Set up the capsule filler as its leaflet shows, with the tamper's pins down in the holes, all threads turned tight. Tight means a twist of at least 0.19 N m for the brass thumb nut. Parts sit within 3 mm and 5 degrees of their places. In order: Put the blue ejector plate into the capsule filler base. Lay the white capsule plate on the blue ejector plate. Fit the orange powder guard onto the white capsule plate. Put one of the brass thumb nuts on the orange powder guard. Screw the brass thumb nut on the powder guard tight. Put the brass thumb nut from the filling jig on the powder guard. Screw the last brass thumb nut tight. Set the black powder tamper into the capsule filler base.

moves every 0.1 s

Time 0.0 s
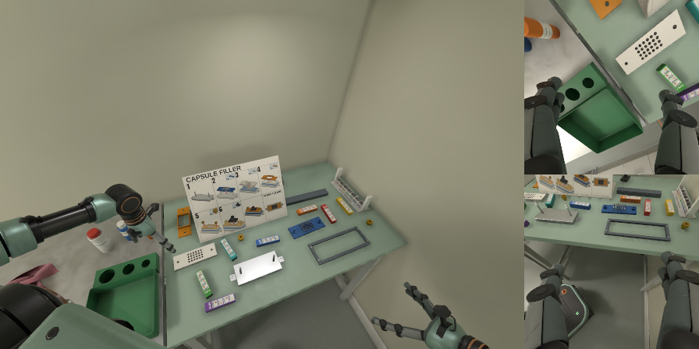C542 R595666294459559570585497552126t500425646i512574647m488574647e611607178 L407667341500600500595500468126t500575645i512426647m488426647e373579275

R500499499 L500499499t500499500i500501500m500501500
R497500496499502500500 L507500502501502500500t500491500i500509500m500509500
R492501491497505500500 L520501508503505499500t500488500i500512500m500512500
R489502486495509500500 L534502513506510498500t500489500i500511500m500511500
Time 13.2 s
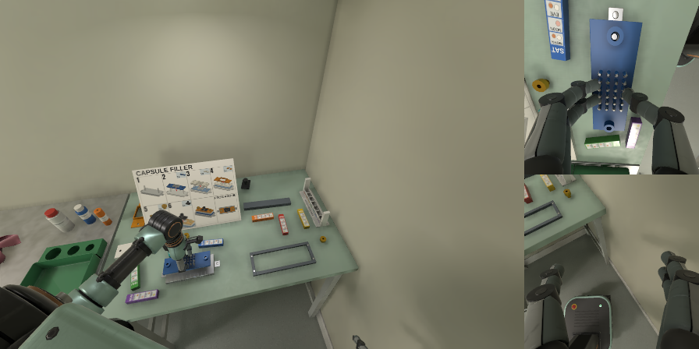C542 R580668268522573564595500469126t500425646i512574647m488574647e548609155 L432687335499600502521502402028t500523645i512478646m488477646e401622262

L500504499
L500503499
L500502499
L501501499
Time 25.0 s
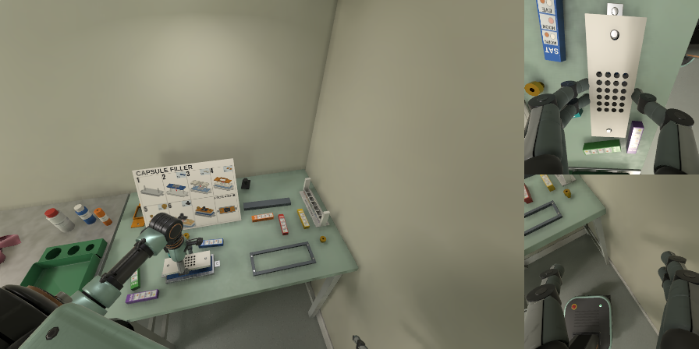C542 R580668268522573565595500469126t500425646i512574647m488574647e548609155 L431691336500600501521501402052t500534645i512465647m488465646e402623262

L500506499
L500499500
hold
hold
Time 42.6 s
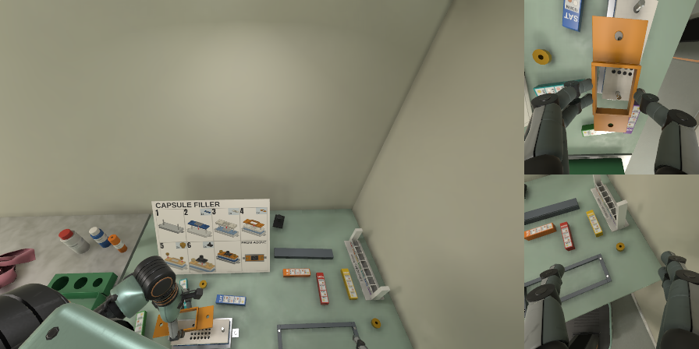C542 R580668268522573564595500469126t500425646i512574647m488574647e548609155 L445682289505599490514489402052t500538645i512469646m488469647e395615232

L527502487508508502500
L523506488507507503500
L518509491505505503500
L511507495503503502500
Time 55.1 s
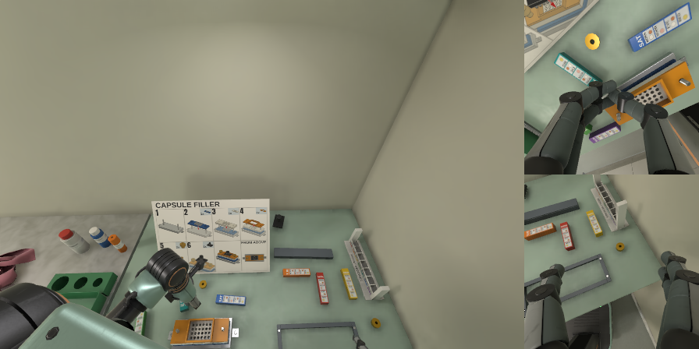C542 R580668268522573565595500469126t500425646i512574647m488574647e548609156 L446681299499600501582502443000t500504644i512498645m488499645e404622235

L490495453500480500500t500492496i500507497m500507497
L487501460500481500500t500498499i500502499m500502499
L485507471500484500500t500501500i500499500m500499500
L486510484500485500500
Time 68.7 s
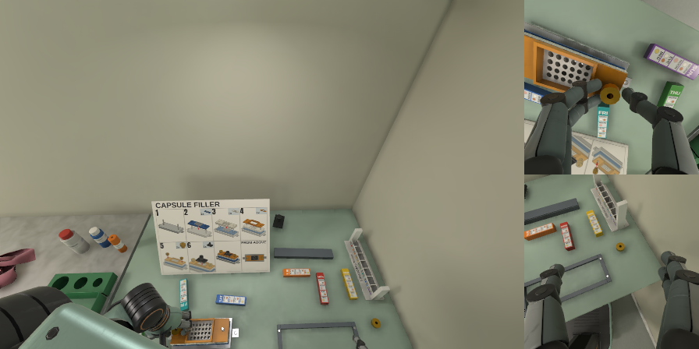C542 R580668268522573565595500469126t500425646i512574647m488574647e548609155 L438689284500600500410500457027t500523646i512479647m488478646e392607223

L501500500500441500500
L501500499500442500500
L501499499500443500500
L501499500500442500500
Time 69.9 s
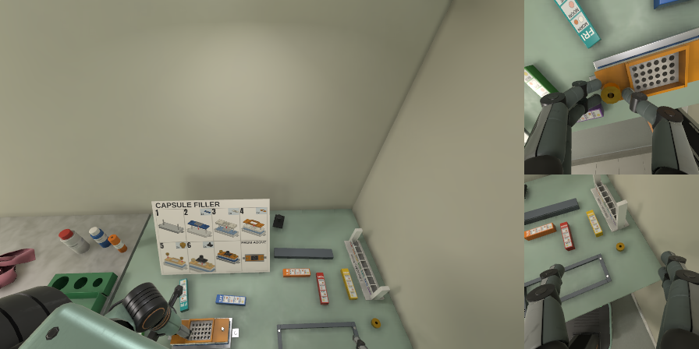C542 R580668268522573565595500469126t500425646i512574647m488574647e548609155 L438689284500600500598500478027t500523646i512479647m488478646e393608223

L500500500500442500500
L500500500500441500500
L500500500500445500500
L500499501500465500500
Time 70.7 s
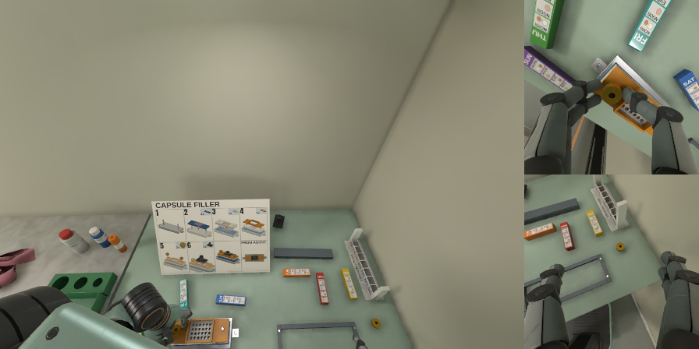C542 R580668268522573565595500469126t500425646i512574647m488574647e548609155 L438689284500600500576500565027t500523646i512479647m488478646e392607223

hold
L501499500500501500500t500495500i500504500m500504500
L501498501500503500500t500494500i500505500m500505500
L501498501500507500500t500494500i500505500
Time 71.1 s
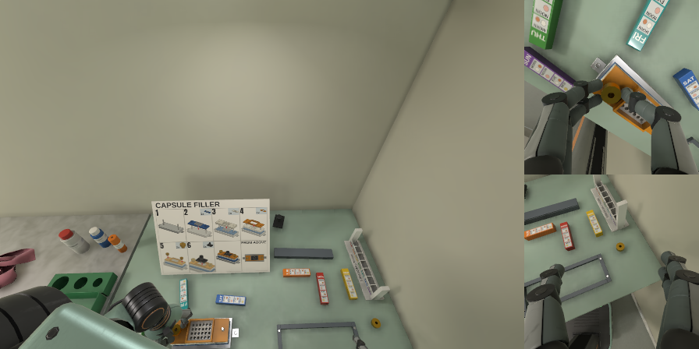C542 R580668268522573565595500469126t500425646i512574647m488574647e548609155 L438688284500600500577500564022t500520646i512481647m488481646e392608224

L500499500500514501500t500500499i500505500m500505500
L500499499500531500500t500495498i500503499m500502499
L501499499500548500500t500487495i500508497m500507498
L501500499500557500500t500480492i500513495m500510496
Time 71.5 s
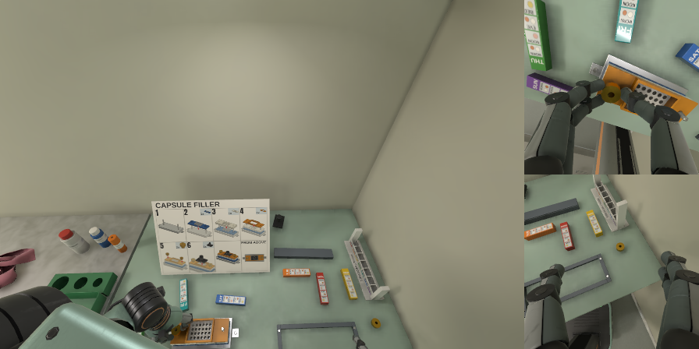C542 R580668268522573565595500469126t500425646i512574647m488574647e548609155 L438688284500600500596500528018t500519646i512483647m488484646e392607223

L501500499500558500500t500479491i500515494m500512495
L500500499500559500500i500516494m500513495
L500499499500558500500
L499499499500559500500
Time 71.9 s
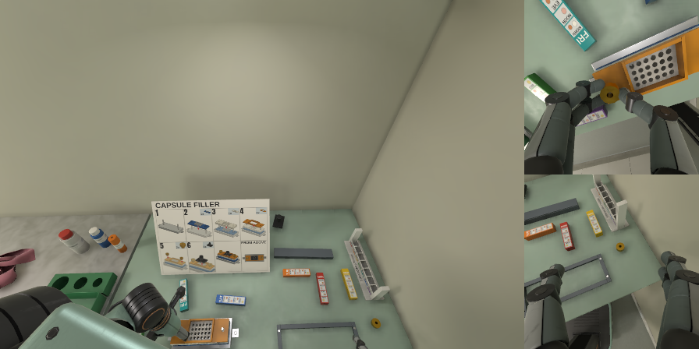C542 R580668268522573565595500469126t500425646i512574647m488574647e548609155 L438688283500600500586500449016t500516645i512483647m488485646e392608223

L499500499500560500500
L499500499500558500500
L499499499500559500500
L499499499500559500500
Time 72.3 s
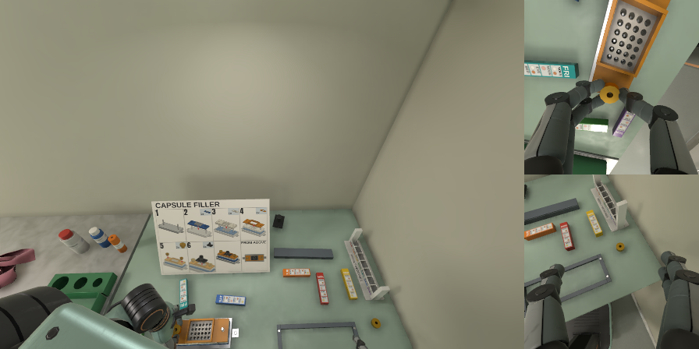C542 R580668268522573565595500469126t500425646i512574647m488574647e548609155 L438688283500600500521500402015t500516645i512483647m488485646e392607223

L499500500500559500500
L499500500500558500500
L499499500500559500500
L499499500500559500500
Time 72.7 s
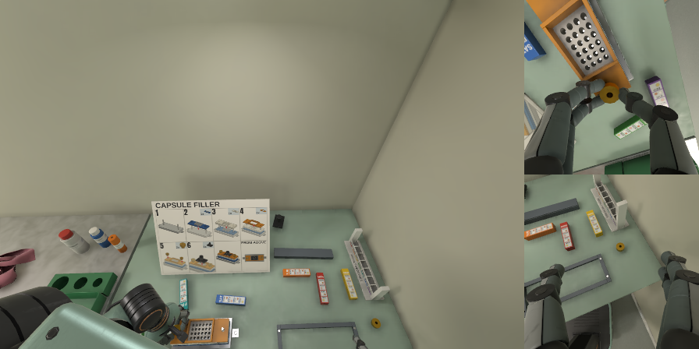C542 R580668268522573565595500469126t500425646i512574647m488574647e548609155 L438688283500600500441501419015t500516645i512483647m488484646e391606224

L500500500500559500500
L500500500500559501500
L500499500500558501500
L500499500500559500500
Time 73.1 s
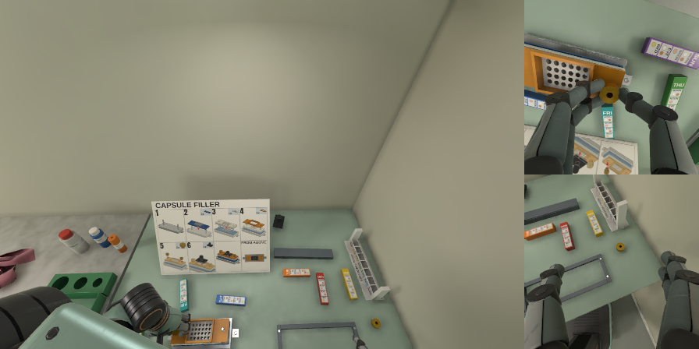C542 R580668268522573565595500469126t500425646i512574647m488574647e548609155 L438688284500600500401500489015t500516645i512483647m488484646e391606224

L500500500499558500500
L500500500500558500500
L501499500500559501500
L501499500500559501500t500482492i500517493
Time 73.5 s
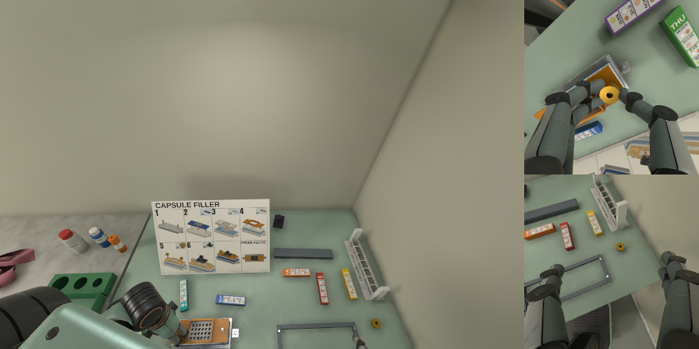C542 R580668268522573565595500469126t500425646i512574647m488574647e548609155 L438688284500600500424500565015t500516645i512483647m488484646e391607224

L501500500500560500500
L501500499500559500500
L500499499500558500500
L500499499500558500500
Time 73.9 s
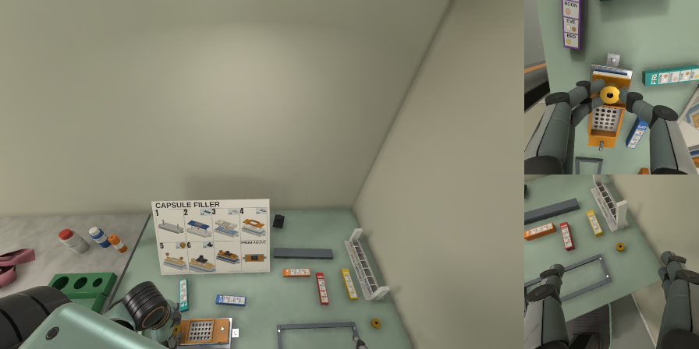C542 R580668268522573565595500469126t500425646i512574647m488574647e548609155 L438689284500600500497500600015t500516645i512484646m488484646e392608224

L500500499500554500500
L500500499500536500500
L500499499500516500500
hold
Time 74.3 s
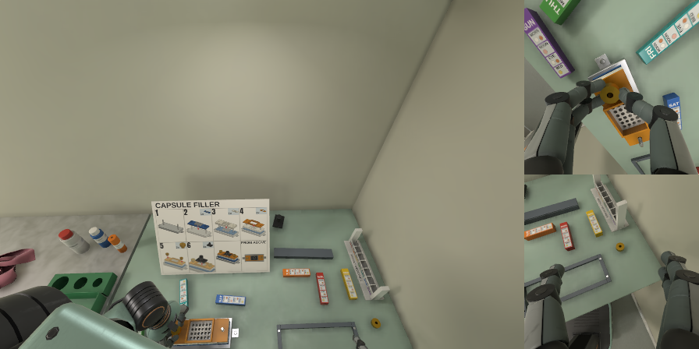C542 R580668268522573565595500469126t500425646i512574647m488574647e548609155 L438689284500600500548500588015t500516645i512484646m488485646e392608224

hold
L499500499500498501500t500486494i500512495m500510496
L499500498500496501500t500495499i500504499m500503499
L499499499500491500500t500501500i500499500m500499500
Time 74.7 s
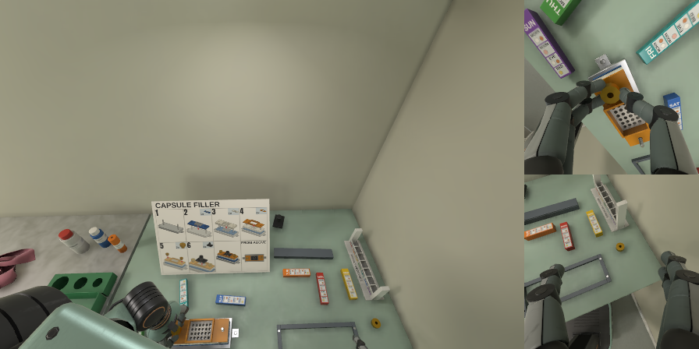C542 R580668268522573565595500469126t500425646i512574647m488574647e548609155 L438689284500600500547500589016t500518646i512484646m488485646e392608223

L499499499500483500500t500501500i500497500m500497500
L499500499500467500500t500502499i500496500m500496500
L499500499500451500500t500502499
L499500500500443500500
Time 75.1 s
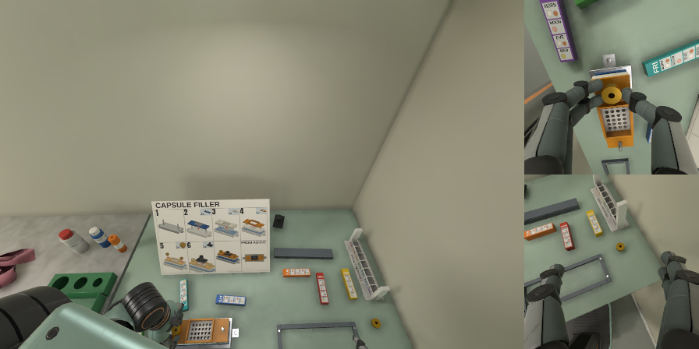C542 R580668268522573565595500469126t500425646i512574647m488574647e548609155 L438689284500600500505500600024t500522646i512480646m488481646e392607224

L500500500500442500500
L501499500500442500500
L501499500500442500500t500501500m500499500
L500499500500443500500
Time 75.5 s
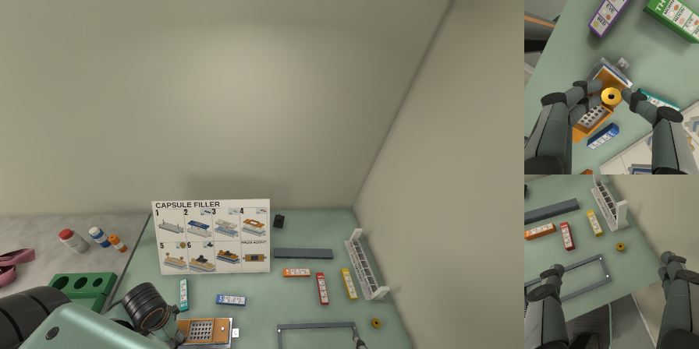C542 R580668268522573565595500469126t500425646i512574647m488574647e548609155 L438689284500600500430500571025t500522645i512479647m488480646e392607224

L500500500500443500500
L500500500500442500500i500499500
L501499500500440500500m500499500
L501499500500440500500
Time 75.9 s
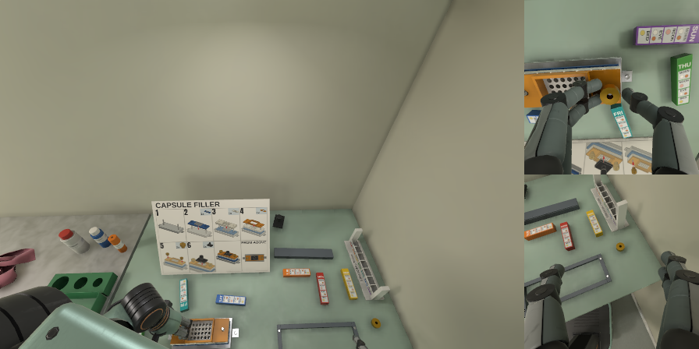C542 R580668268522573565595500469126t500425646i512574647m488574647e548609155 L438689284500600500400500497026t500522645i512479647m488479646e391607224

L501499500500442500500
L500500500500443500500
L501500500500442500500
L501500500500441500500
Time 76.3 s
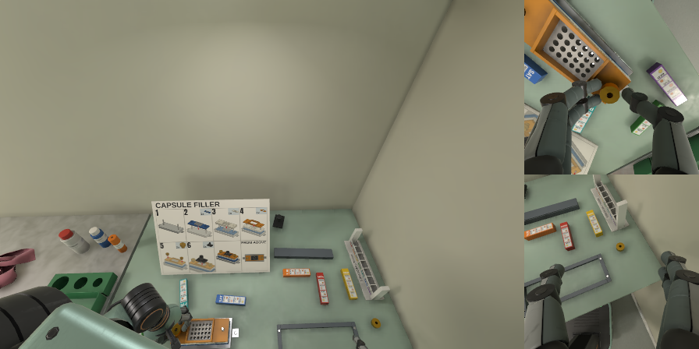C542 R580668268522573565595500469126t500425646i512574647m488574647e548609155 L438689283500600500435500424027t500522645i512478647m488479646e392607223

L501499500500442500500
L501499500500442500500
L501499500500442500500
L501500500500441500500
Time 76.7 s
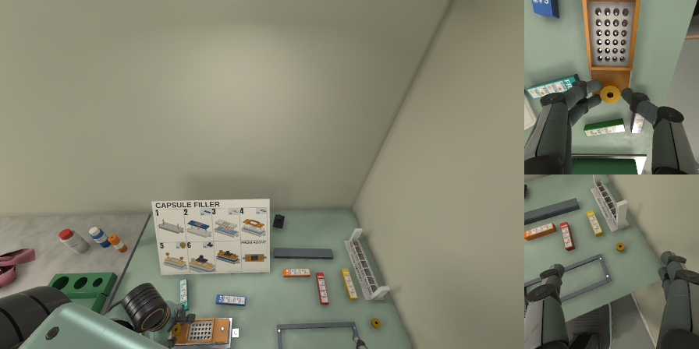C542 R580668268522573565595500469126t500425646i512574647m488574647e548609155 L438689283500600500510500400027t500522645i512478647m488479646e392607223

L501500500500441500500
L501499501500442500500
L501499501500441500500
L500499501500441500500
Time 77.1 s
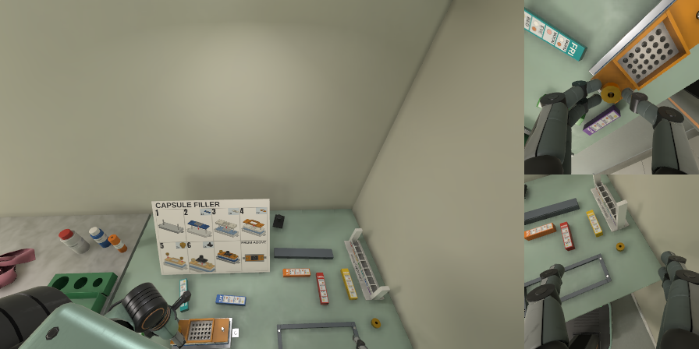C542 R580668268522573565595500469126t500425646i512574647m488574647e548609155 L438689284500600500580500440027t500522645i512478647m488479646e392607223

L500500500500441500500
L500500500500442500500
L501500500500442500500
L501499501500442500500
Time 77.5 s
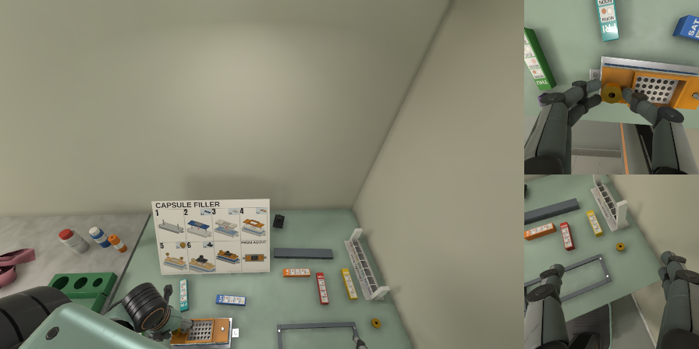C542 R580668268522573565595500469126t500425646i512574647m488574647e548609155 L438689284500600500598500519027t500522645i512478647m488479646e392607223

L500499501500446500500
L500499501500465500500
L500500500500485500500
hold
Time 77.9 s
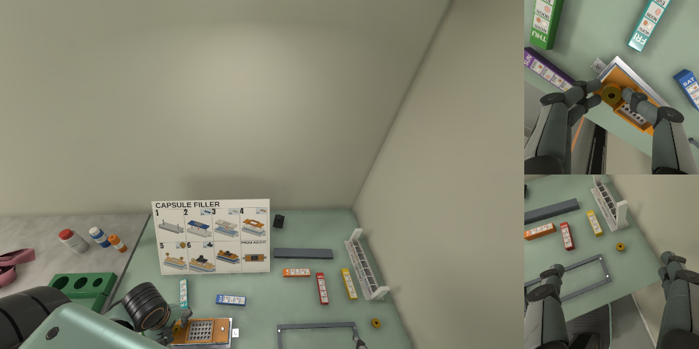C542 R580668268522573565595500469126t500425646i512574647m488574647e548609155 L438689284500600500576500565027t500522645i512478647m488479646e392607224

hold
L502499500500501500500t500497500i500504500m500503500
L502499500500503500500t500496500i500505500m500504500
L502499500500508500500t500496500i500505500
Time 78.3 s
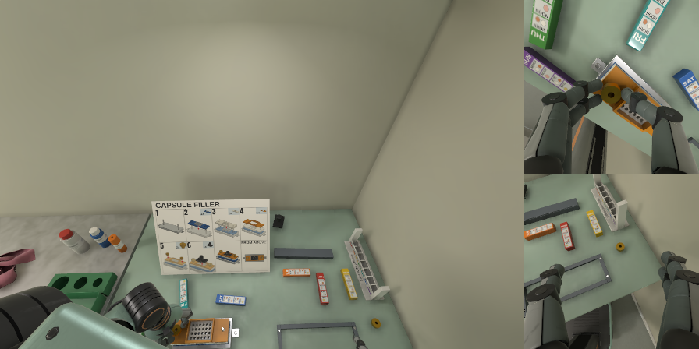C542 R580668268522573565595500469126t500425646i512574647m488574647e548609155 L439689284500600500577500564023t500521645i512481647m488481646e392608223

L501499500500515501500t500501500i500505500m500504500
L501500500500531501500i500501500m500504501
L501500499500547500500
L501500499500556500500m500505500
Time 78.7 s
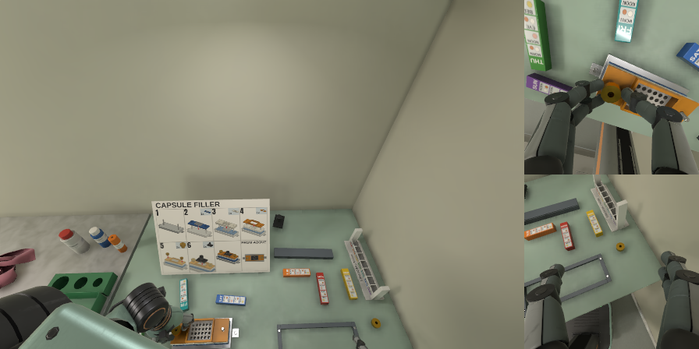C542 R580668268522573565595500469126t500425646i512574647m488574647e548609156 L439689284500600500596500528022t500522645i512481647m488484647e393608223

L501499500500558500500t500496499i500506498m500503499
L501499500500559500500t500488496i500511496m500507496
L501499501500559500500t500482493i500516494m500511494
L501499501500559500500t500483493i500517493m500513494
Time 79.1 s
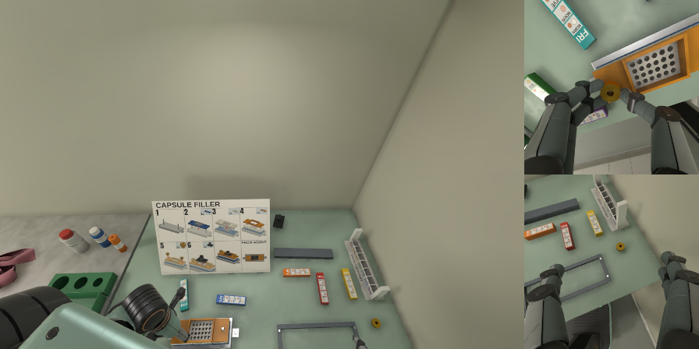C542 R580668268522573565595500469126t500425646i512574647m488574647e548609156 L438689283500600500586500449016t500518644i512482647m488487646e393608222

L501499501500559500500i500518493
L502499500500558500500
L502499500500558500500
L502498500499559499500i500519493
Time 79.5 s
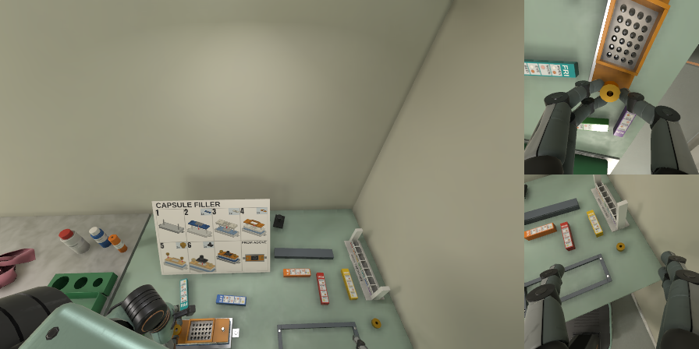C542 R580668268522573565595500469126t500425646i512574647m488574647e549609155 L438689283499600501520501402015t500517644i512482647m488488645e393607222

L502498500499558499500
L502499499500558500500
L502499498500559500500
L502499498500559500500
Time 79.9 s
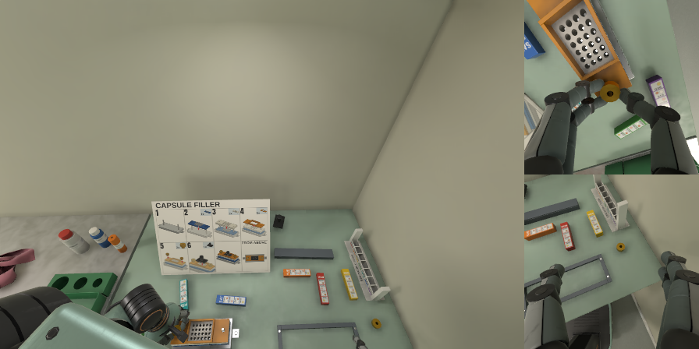C542 R580668268522573564595500469126t500425646i512574647m488574647e548609155 L438689283500600501441501419015t500517644i512482647m488488645e392606223

L502499498499559500500
L502499498499559500500
L501499497499559500500
L501499497500558500500
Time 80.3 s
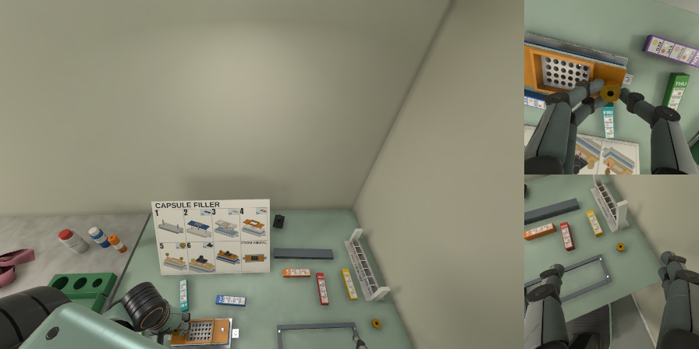C542 R580668268522573564595500469126t500425646i512574647m488574647e548609155 L438689284501600500401501489015t500517644i512483647m488488645e391607224

L500499497500559500500
L500499497500559501500
L499499497500559501500
L499499497500559501500
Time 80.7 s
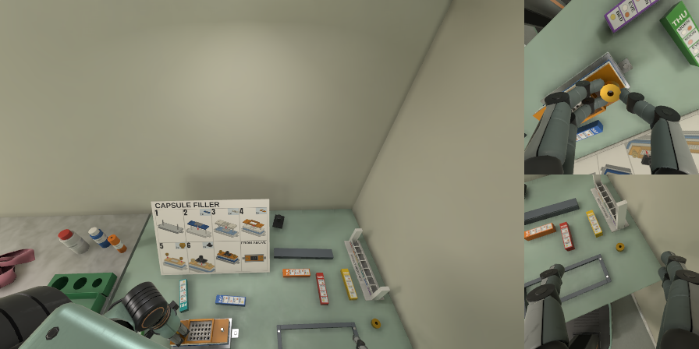C542 R580668268522573564595500469126t500425646i512574647m488574647e548609155 L438689284500600500424500565015t500517644i512483647m488488645e391607224

L499499497499560501500m500511496
L498499498499559501500
L498499498500559500500
L498499499500559500500
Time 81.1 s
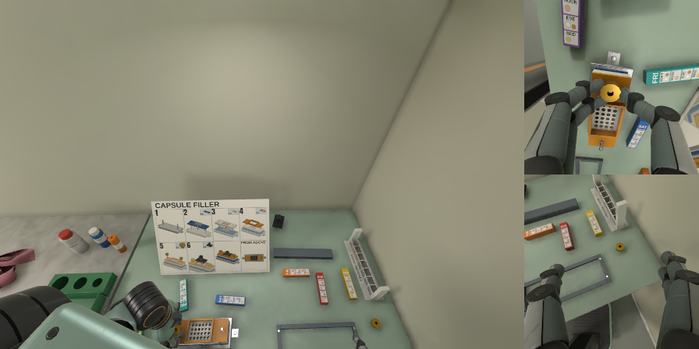C542 R580668268521573565595500469126t500425646i512574647m488574647e548609155 L438689284501600500497500600015t500518644i512483647m488488646e392608223

L498499499500555501500
L498499500500536501500
hold
L497499501500503500500
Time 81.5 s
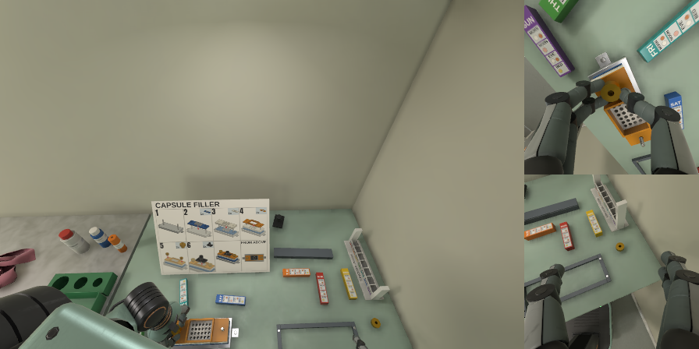C542 R580668268521573565595500469126t500425646i512574647m488574647e548609156 L439689284500600500548500588015t500518644i512483647m488489646e393609223

hold
hold
L497499501500498501500t500487495i500514495m500507497
L497499500500496501500t500496499i500505499m500502499
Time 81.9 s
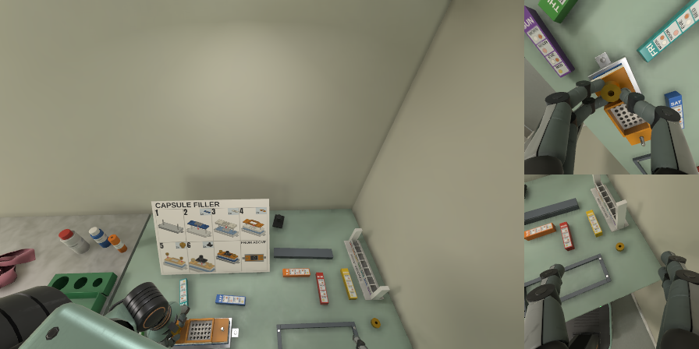C542 R580668268521573565595500469126t500425646i512574647m488574647e548609156 L439689284500600500548500588015t500518645i512483647m488489646e393608223

L497499500500492501500t500501500i500499500m500499500
L497499501500484500500t500502500i500498500m500498500
L497500501500467500500t500502500i500496500m500497500
L498500500500451500500
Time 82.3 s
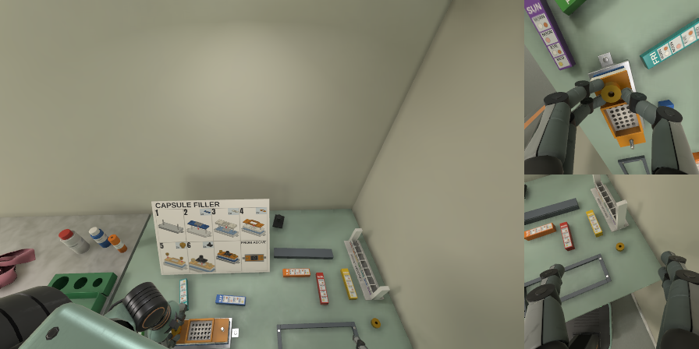C542 R580668268522573565595500469126t500425646i512574647m488574647e548609155 L438689284500600500526500597021t500521645i512481647m488485646e392608224

L498500500500442501500
L499499500500441501500
L500499500500442500500t500500499m500500499
L501499500500442500500t500499500
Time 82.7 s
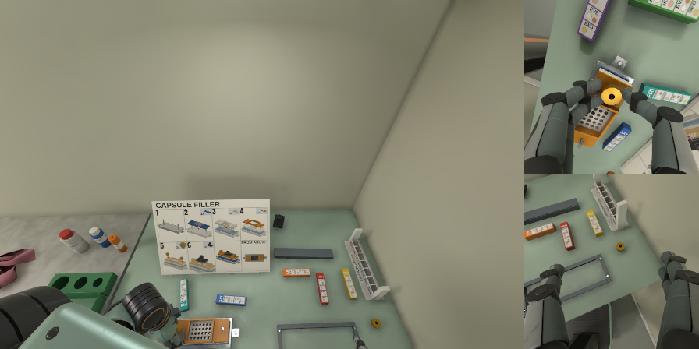C542 R580668268522573565595500469126t500425646i512574647m488574647e548609156 L438689284500600500447500585024t500522645i512479647m488482647e392607224

L500500500500442500500t500498500m500502499
L500500500500442500500m500502499
L500500500500442500500m500502499
L500499500500442500500
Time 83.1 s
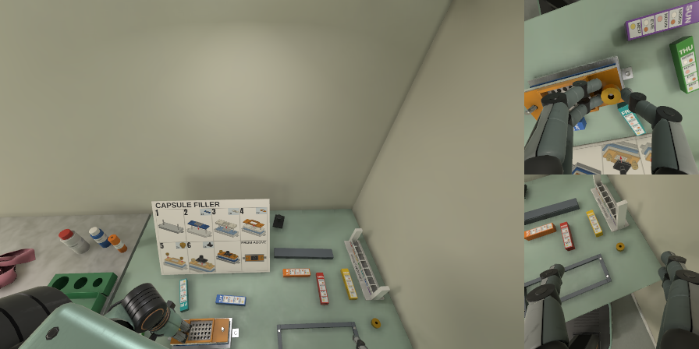C542 R580668268522573565595500469126t500425646i512574647m488574647e548609155 L438689284500600500402500518023t500520645i512479647m488482646e392607223

L500499500500442500500m500504499
L500500499500442500500t500500499
L500500500500440500500m500504499
L500500499500441500500m500505499
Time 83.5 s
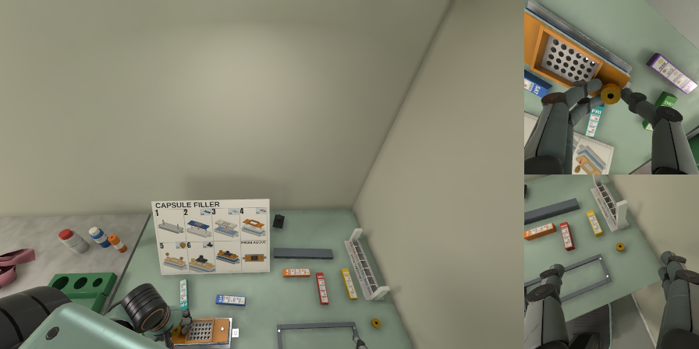C542 R580668268522573565595500469126t500425646i512574647m488574647e548609155 L438689283500600500420500440023t500520644i512479647m488482646e392607223

L500499499500441500500m500505499
L501499499500442500500
L501500500500442500500m500505499
L501500500500441500500m500506499
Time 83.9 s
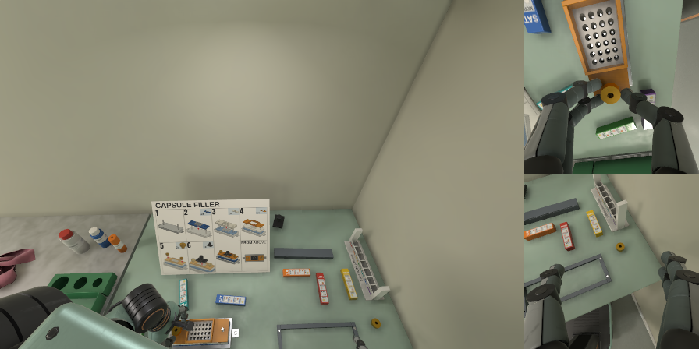C542 R580668268522573565595500469126t500425646i512574647m488574647e548609155 L438689283500600500490500401023t500521644i512479647m488483646e393608223

L500499499500441500500
L500499499500441500500
L501500500500441500500t500499500m500506498
L502500501500441500500
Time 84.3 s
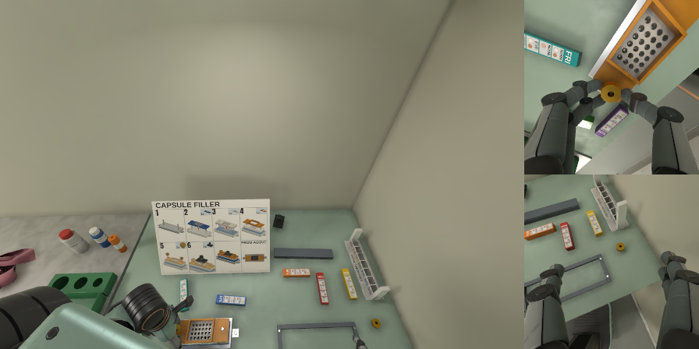C542 R580668268522573565595500469126t500425646i512574647m488574647e548609155 L438689283500600500566500425022t500521644i512479647m488485646e393608223

L502499500500441500500
L501499500500442500500
L501499501500443500500m500503498
L501499501500442500500
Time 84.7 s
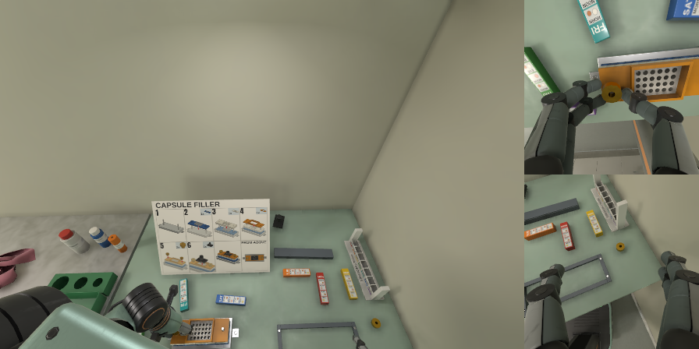C542 R580668268522573565595500469126t500425646i512574647m488574647e548609155 L438689284500600500600500499022t500521644i512479647m488486646e393608223

L501499501500442500500t500499500m500502499
L501499501500444500500
L500500501500464500500
L500500501500486501500t500498500
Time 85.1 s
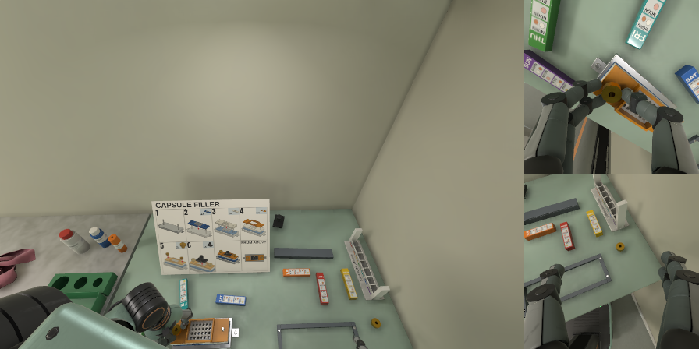C542 R580668268522573565595500469126t500425646i512574647m488574647e548609156 L438689284500600500577500564022t500521645i512479647m488485645e392608224

Lm500502500
hold
Lt500501501i500506500m500499501
L500500502500501500500m500498501
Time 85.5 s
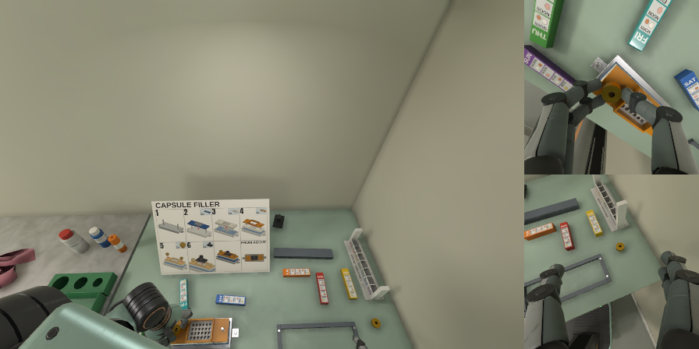C542 R580668268522573565595500469126t500425646i512574647m488574647e548609156 L438689284500600500575501566022t500521645i512480647m488485646e393608223

L500500502500503500500i500506499
L500500502500508500500i500507499
L501499501501514500500t500492497i500506497m500506498
L501499500501531499500t500486495i500511496m500511496
